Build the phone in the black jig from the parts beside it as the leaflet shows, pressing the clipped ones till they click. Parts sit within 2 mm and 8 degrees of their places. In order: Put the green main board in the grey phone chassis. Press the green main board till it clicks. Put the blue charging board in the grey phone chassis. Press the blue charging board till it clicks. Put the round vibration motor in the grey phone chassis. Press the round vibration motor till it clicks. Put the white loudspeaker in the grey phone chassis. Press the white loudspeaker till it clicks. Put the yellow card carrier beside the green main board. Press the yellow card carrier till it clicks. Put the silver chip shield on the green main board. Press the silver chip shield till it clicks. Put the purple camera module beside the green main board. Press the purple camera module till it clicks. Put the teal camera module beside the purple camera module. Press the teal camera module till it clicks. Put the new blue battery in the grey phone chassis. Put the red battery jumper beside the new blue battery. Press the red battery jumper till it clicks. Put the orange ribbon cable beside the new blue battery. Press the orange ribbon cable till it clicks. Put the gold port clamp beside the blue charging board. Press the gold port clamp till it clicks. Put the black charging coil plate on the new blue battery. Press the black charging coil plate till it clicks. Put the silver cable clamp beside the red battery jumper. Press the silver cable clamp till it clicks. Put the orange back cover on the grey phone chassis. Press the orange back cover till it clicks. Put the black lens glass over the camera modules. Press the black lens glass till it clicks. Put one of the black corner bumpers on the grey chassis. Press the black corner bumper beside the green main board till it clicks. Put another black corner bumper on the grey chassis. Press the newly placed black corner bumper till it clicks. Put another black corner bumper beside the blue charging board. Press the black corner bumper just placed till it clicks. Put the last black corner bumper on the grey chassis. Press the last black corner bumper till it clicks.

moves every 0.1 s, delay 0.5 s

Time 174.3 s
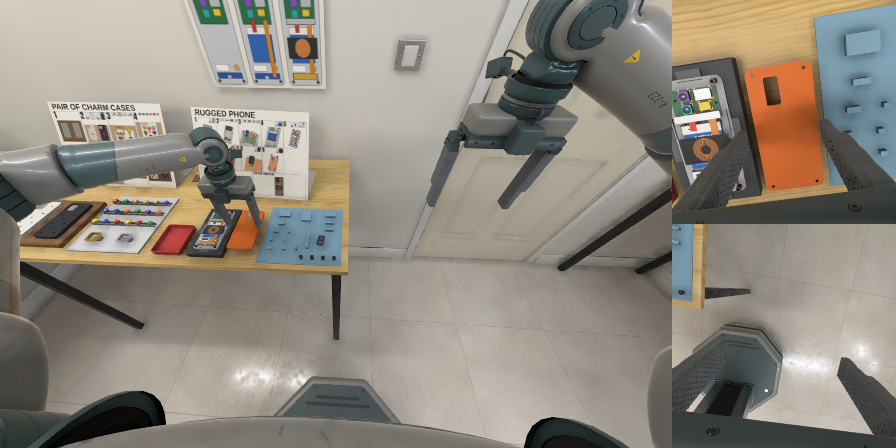C548 R565574334500600500600500494128e637544310 L429632371500600500600500495083e365552317

L500510498
L500507499
hold
hold
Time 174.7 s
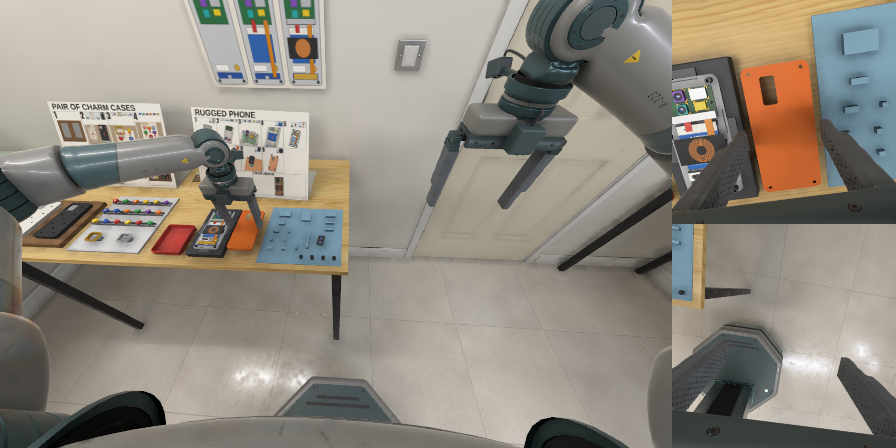C548 R565574334500600500600500494128e637544310 L430633371500600500600500495083e365553317

hold
L500499499500500500495
hold
L500499499500500500495
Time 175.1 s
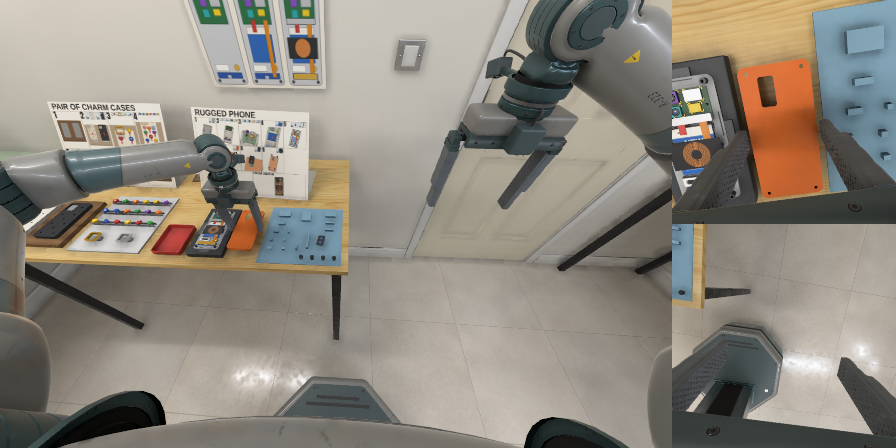C548 R565574334500600500600500494128e637544310 L430636371500600500600500495083e365554317

hold
L500499499500500500495
hold
L500497499
L500492499
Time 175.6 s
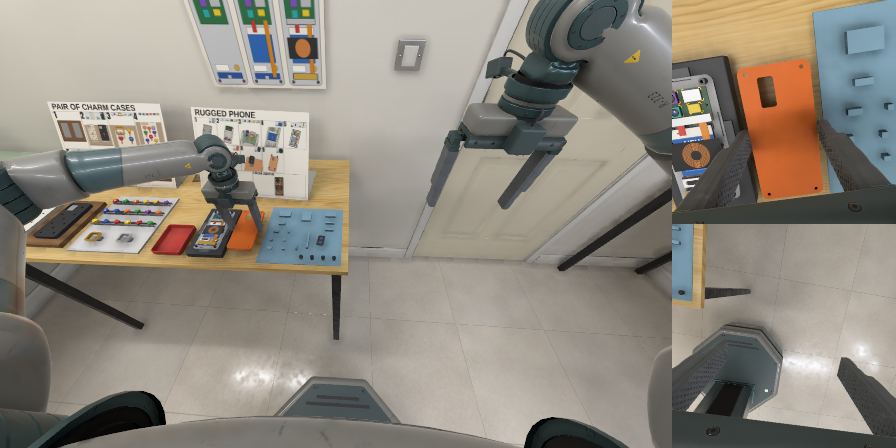C548 R565574334500600500600500494128e637544310 L430636371500600500600500495076e365554317

L495487499
L486483500
L472484500
L457487501e481491480
L448492502
L446498502
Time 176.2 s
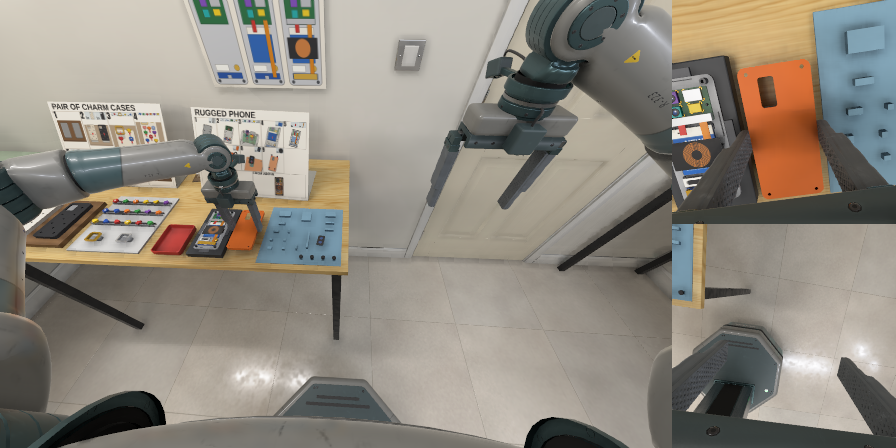C548 R565574334500600500600500494128e637544310 L430635371500600500600500495076e365553317

L454504501
L466510501
L480510500
L490506500
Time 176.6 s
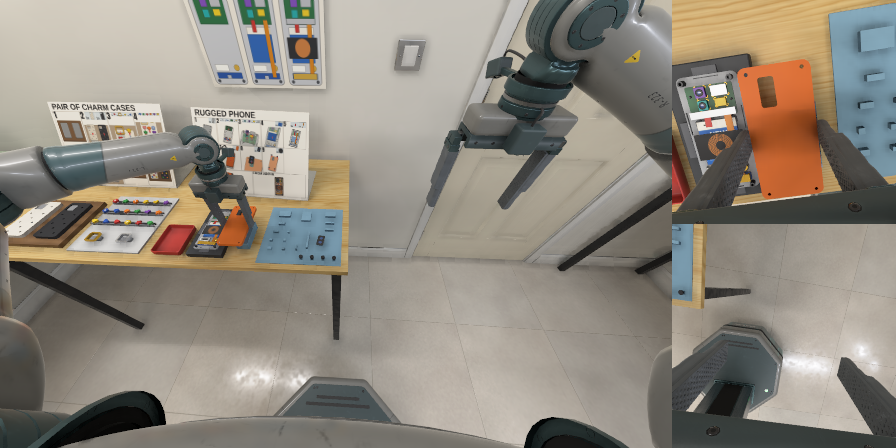C548 R565573334500600500600500494128e637544310 L420630372500600500600500494076e359551310

hold
hold
hold
L501503499501500500490
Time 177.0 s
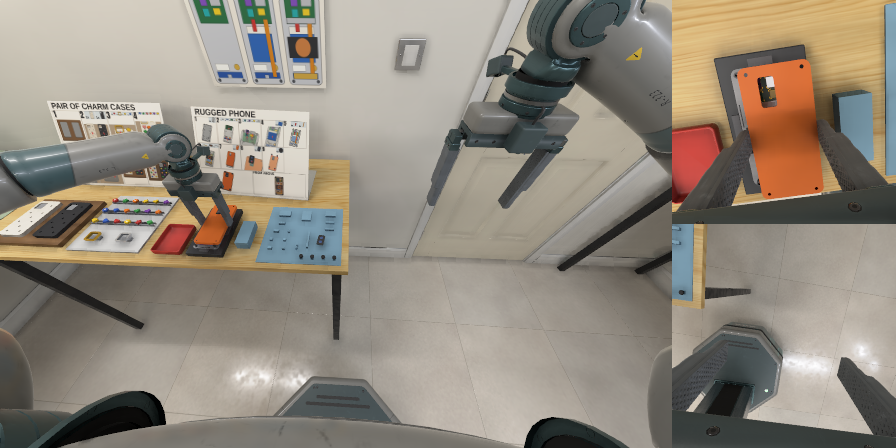C548 R565573334500600500600500494128e637544310 L405631373501600499600499494076e355551305

L501506499
L501507499
L501506499
hold
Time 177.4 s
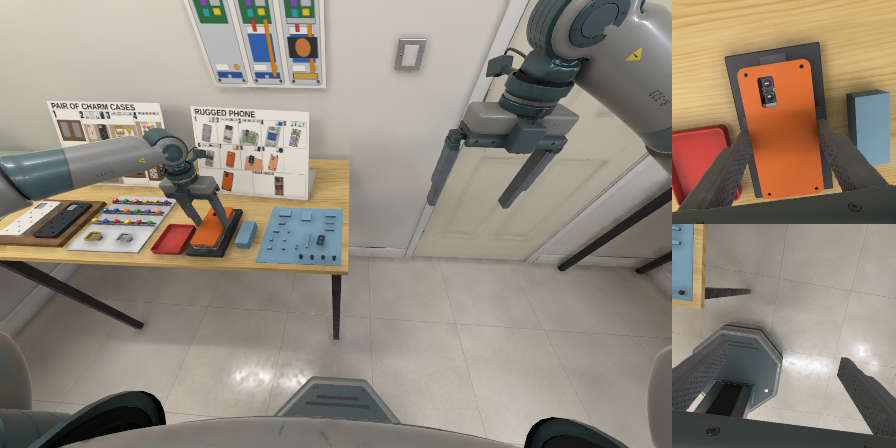C548 R565573334500600500600500494128e637544310 L403633373500600500600500495076e354552304

L500501499500501500514
L501500499500501500505
L500498499
L501493499
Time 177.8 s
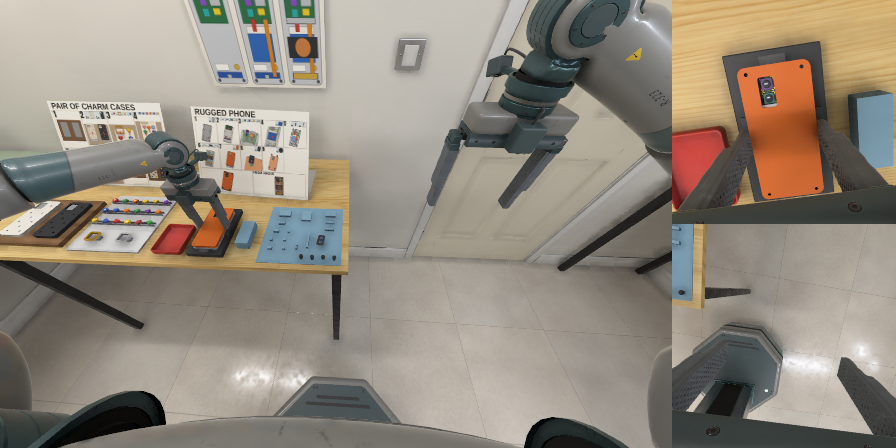C548 R565573334500600500600500494128e637544310 L404635373500600500600500495075e354553304

L500489499
L500489499
hold
hold
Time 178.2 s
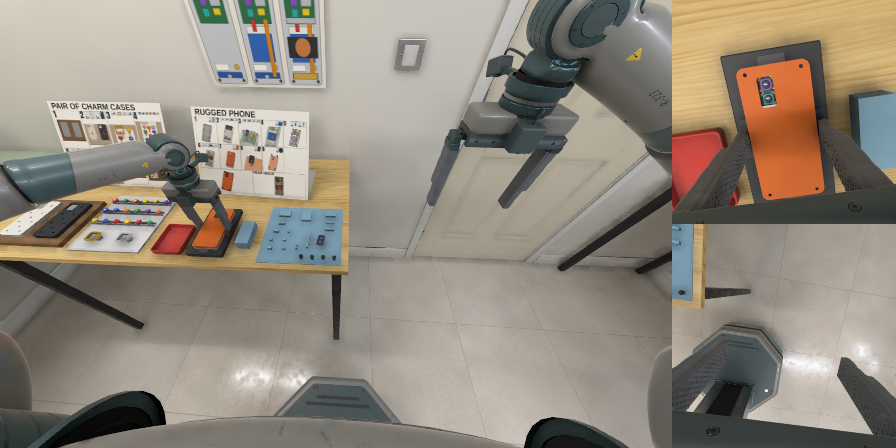C548 R565573334500600500600500494128e637544310 L404636373500600500600500494080e355553304

hold
L501499499500499500464
hold
hold
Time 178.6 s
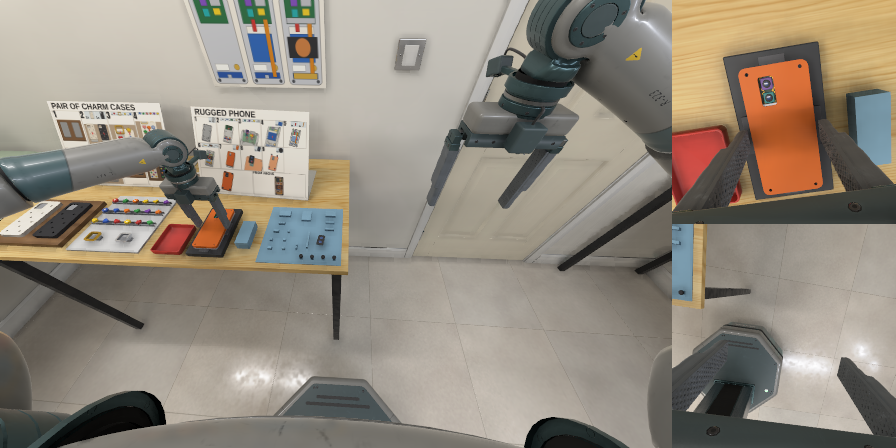C548 R565573334500600500600500494128e637544310 L403633373500600500600500494080e354552304

hold
hold
L500502499
L500505499
L500509499
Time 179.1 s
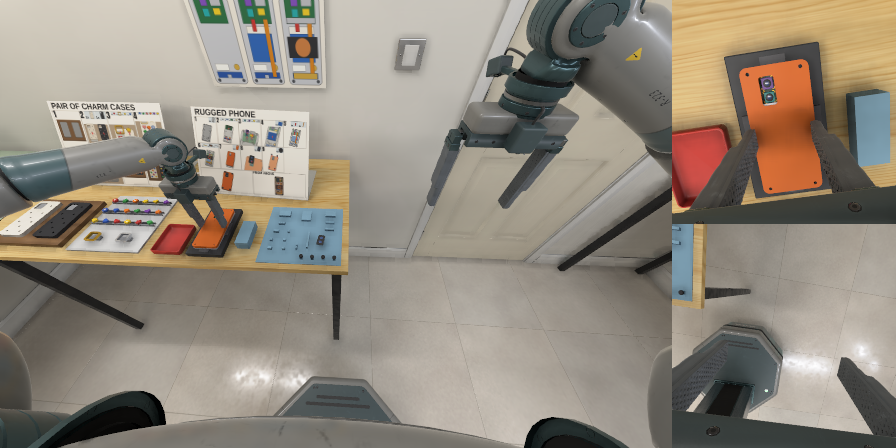C548 R565573334500600500600500494128e637544310 L404633373500600500600500494044e354552304

L500512499
hold
hold
L500505499
L500501499
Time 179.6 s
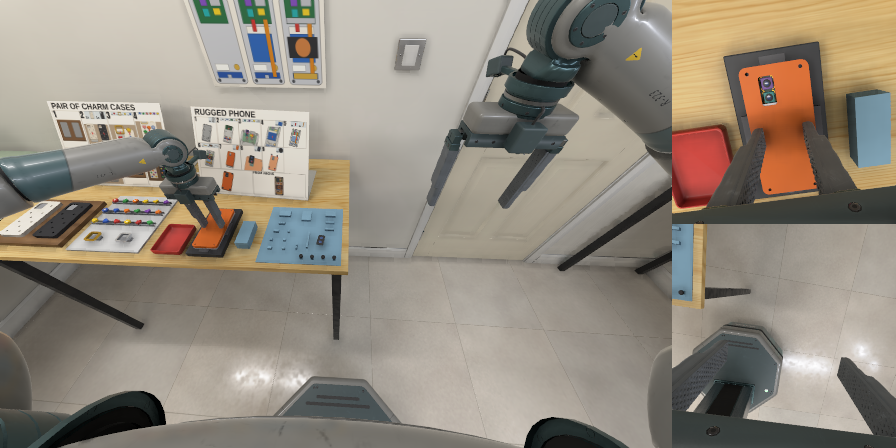C548 R565573334500600500600500494128e637544310 L403634373500600500600500495044e354553304

L500500499
hold
hold
L501496499
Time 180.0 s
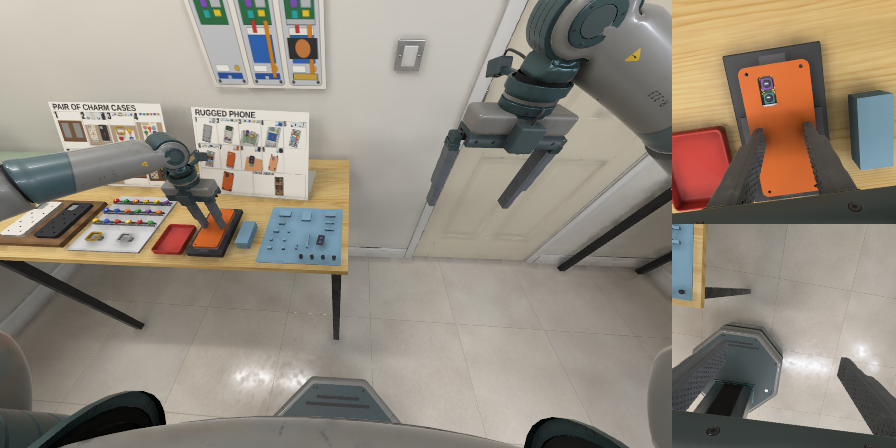C548 R565573334500600500600500494128e637544311 L403635373500600501600500495044e354553305

L502491499
L511484498500501500500
L523479496500501500485
L541479494500502500500e514490519
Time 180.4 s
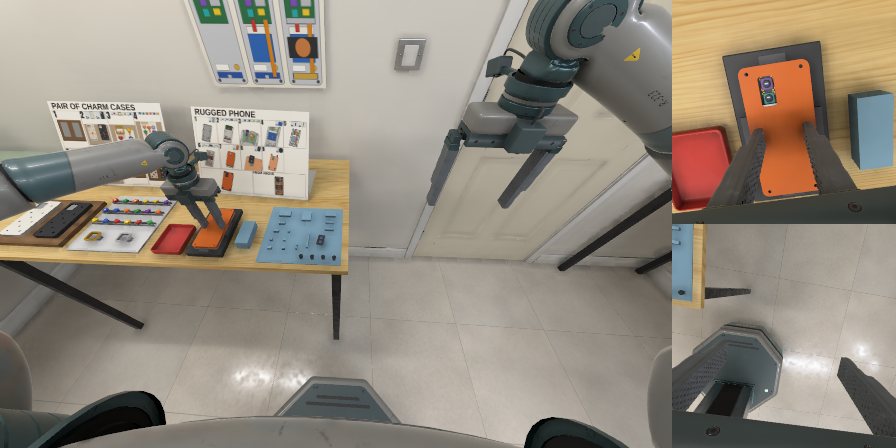C548 R565573334500600500600500494128e637544310 L403634373500600500600500495044e354553304

L554483492500503500500e520491526
L563488491500503500500
L567492490500503500500
L568494490500503500500
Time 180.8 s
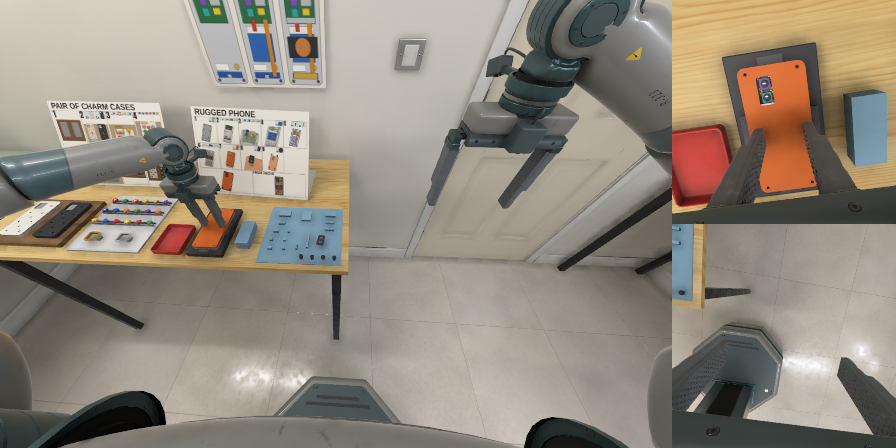C548 R565573334500600500600500494128e637544310 L406631372500600500600500494030e355551305

L569496490500503500500
L568499490500503500500e541500537
L569501490e544500537
L568503491500503499500e546501535
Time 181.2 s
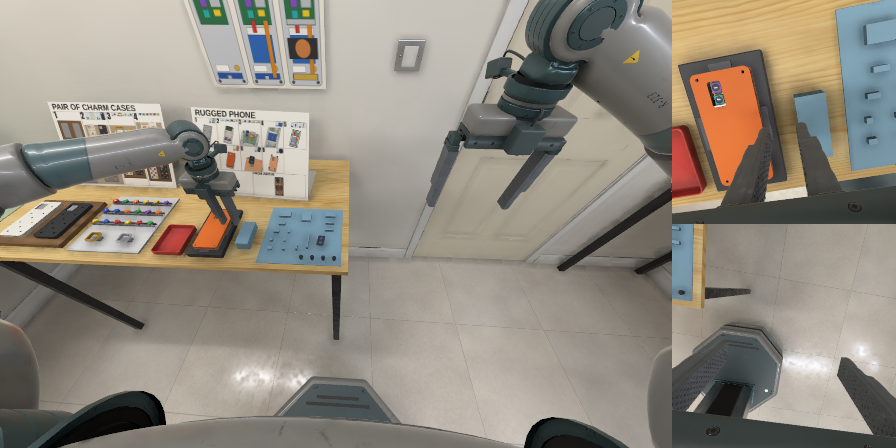C548 R565574334500600500600500494128e637544310 L425627370500600500600500491029e362550314

L568504491500503499500
L567506491500503499500
L567509490500503499500
L564513491500503500500
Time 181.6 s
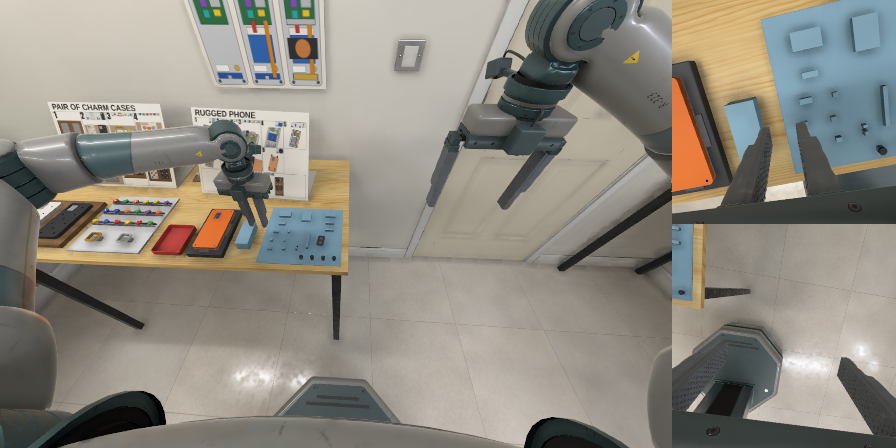C548 R565574334500600500600500494128e637544310 L448626367499600500599501488029e375550326

L558516491500503500500
L544518493
L529518495
L515513497
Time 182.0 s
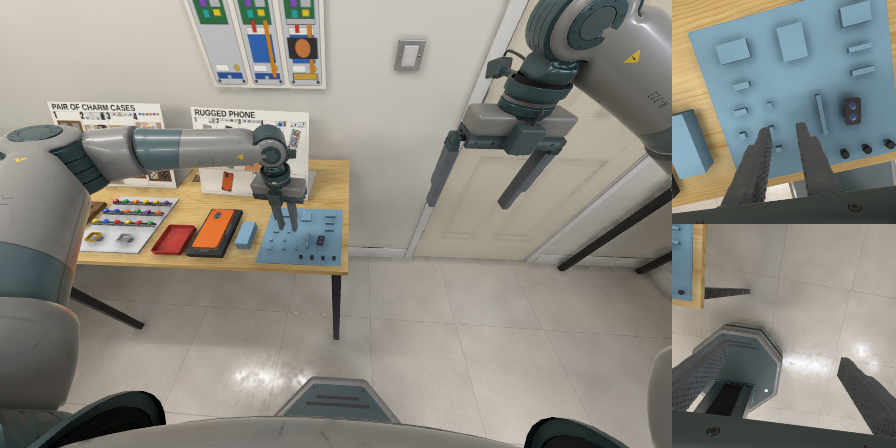C548 R565574334500600500600500494128e637544310 L471628364500600500599500484029e391551336

hold
L501502499500501499500
hold
hold
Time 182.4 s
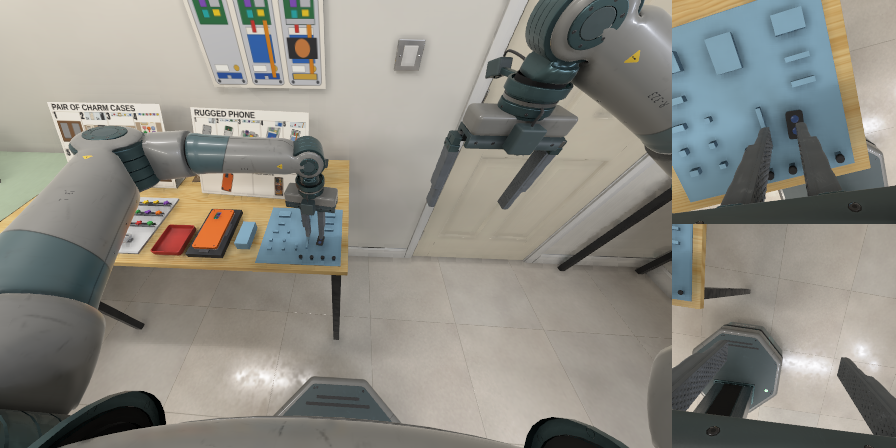C548 R565574334500600500600500494128e636544310 L487634361499600500598501482029e406555342

hold
L499504499
L499508498
L499509498
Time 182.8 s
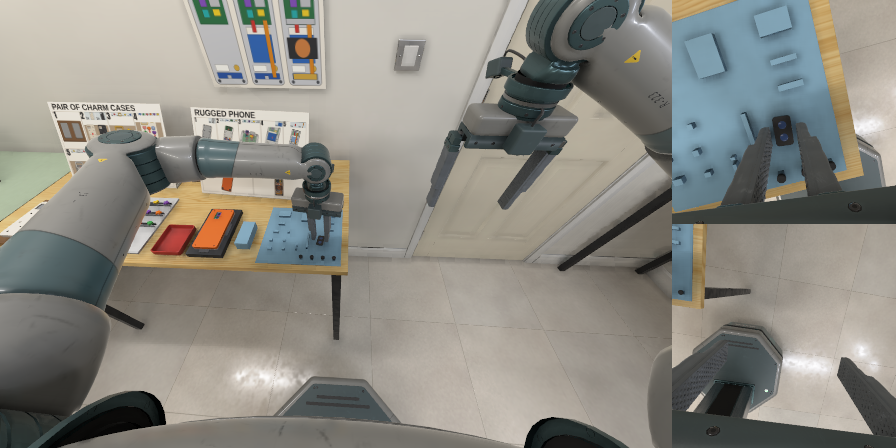C548 R565574334500600500600500494128e637544310 L489636361500600500598500481029e407557343

L499506499501499500500
hold
hold
hold
hold
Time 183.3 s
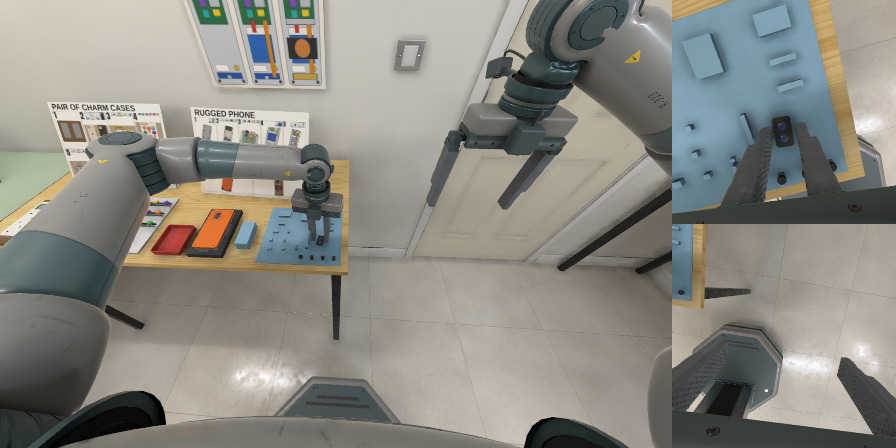C548 R565574334500600500600500494128e637544310 L489638361500600500598500481029e407558343

L500500499500500500497
L500500499500500500496
L500499499500500500497
L499499499
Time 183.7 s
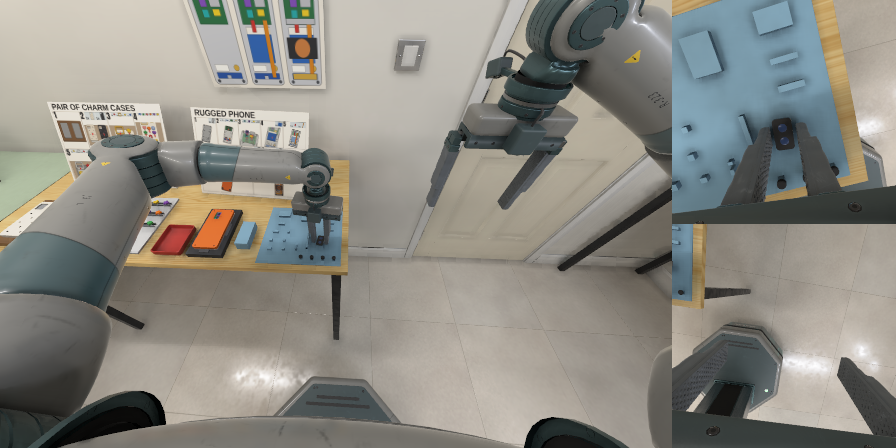C548 R565574334500600500600500494128e637544310 L489639361500600500598500482029e407558343

L499499499500500500497
hold
hold
hold
L500497499
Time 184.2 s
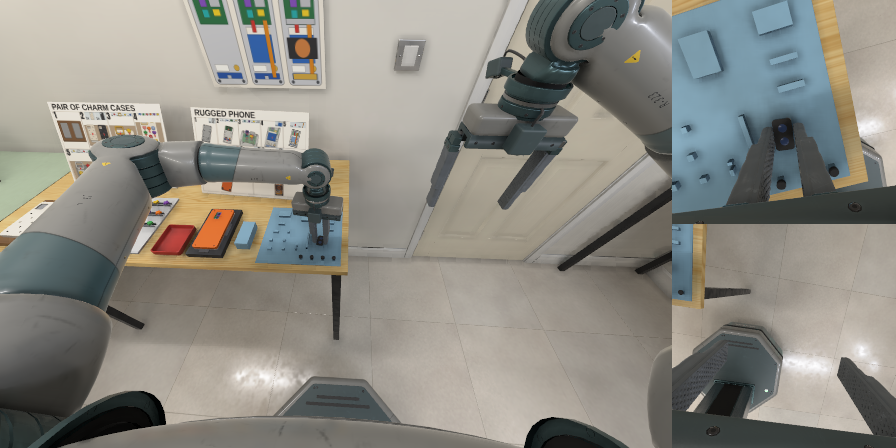C548 R565574334500600500600500494128e637544310 L489639361500600500598500482023e407558343

L500492499
L494486501
L483479504
L467477508500499500500e471485490
L451477512500498500500e459484484
L440481515500497499500e453487479
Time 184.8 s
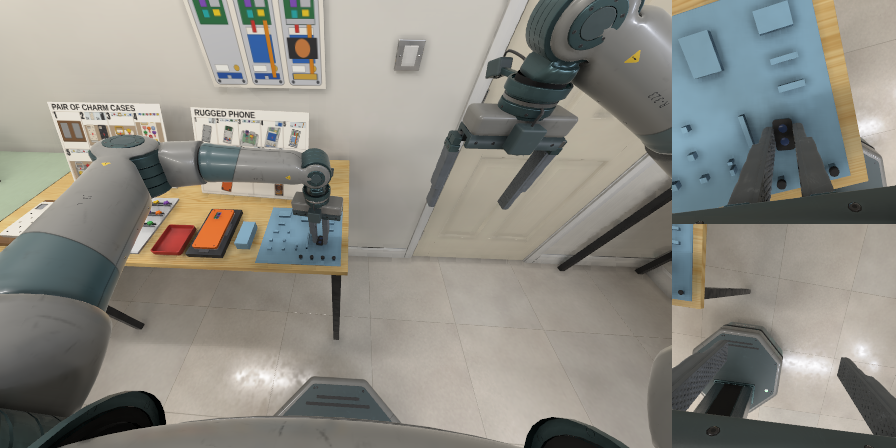C548 R565574334500600500600500494128e637544310 L489639361500600500598500482022e407558343

L434484517500497500500e451489476
L432487517500497500500
L432490517500497500500
L432491517500497500500
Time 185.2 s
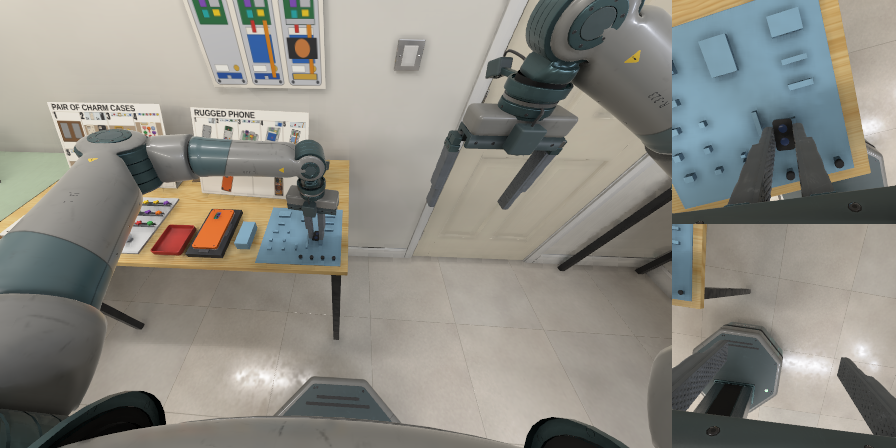C548 R565574334500600500600500494128e637544310 L483633363500600500598500482022e399554340

L431493517
L431495517500497501500
L431497518500497501500e470498475
L431499518500497501500e474498477
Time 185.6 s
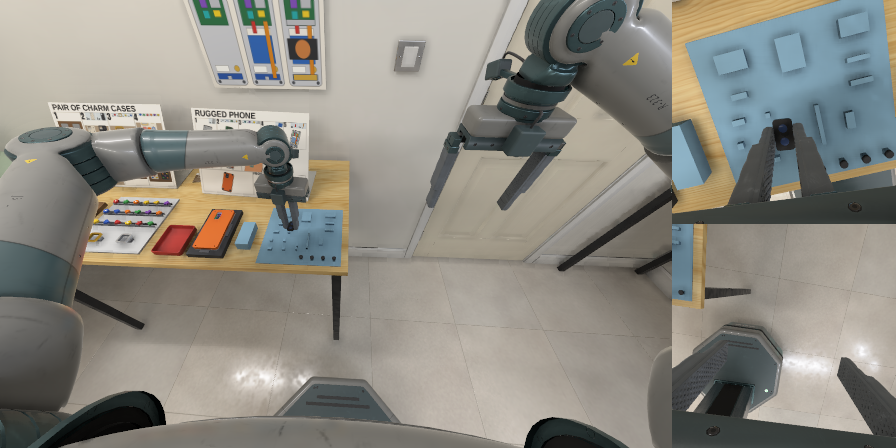C548 R565574334500600500600500494128e637544310 L461628369500600500599500485022e383550331

L431500518500497501500e477499478
L432504517500497501500e480502480
L435507516500497501500e485504484
L445512514
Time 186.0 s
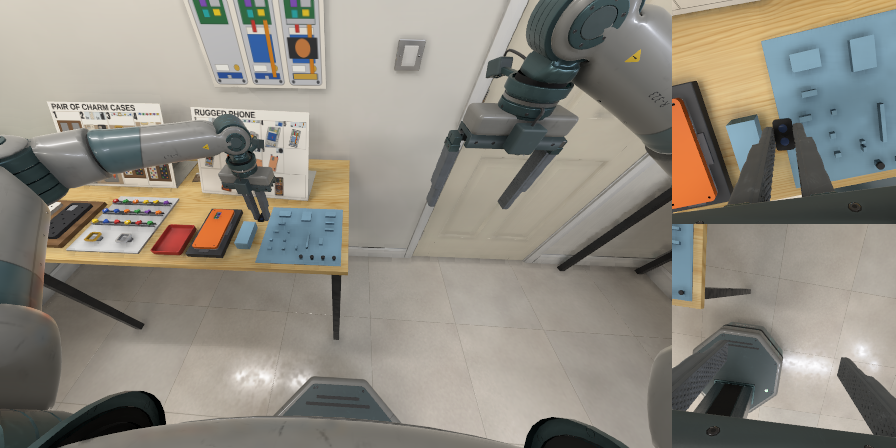C548 R565574334500600500600500494128e637544310 L438625375501600500599499488022e370550322

L460515510501498500500
L475514505
L488508502
hold
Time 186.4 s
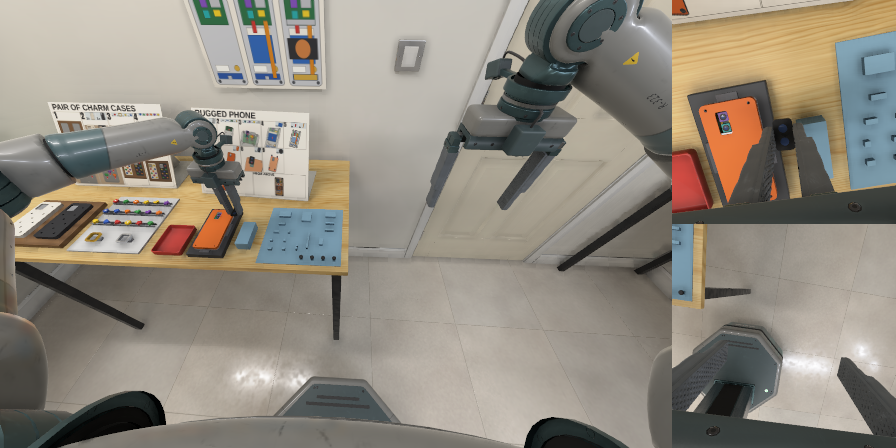C548 R565574334500600500600500494128e637544310 L415627382500600500600500492022e363550314

hold
L501499499500500501500
hold
hold
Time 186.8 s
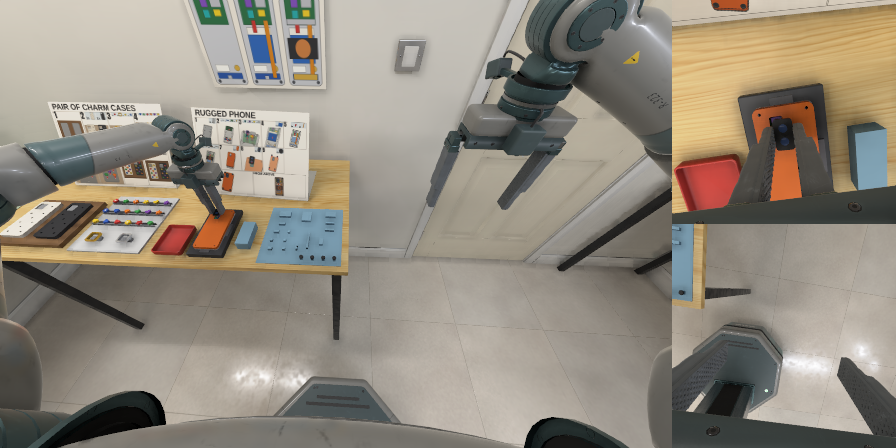C548 R565574334500600500600500494128e637544310 L402632385501600500600499494022e360552311

L500502499500499500490
L500506499500499500490
L500507499500499500490
L501506499
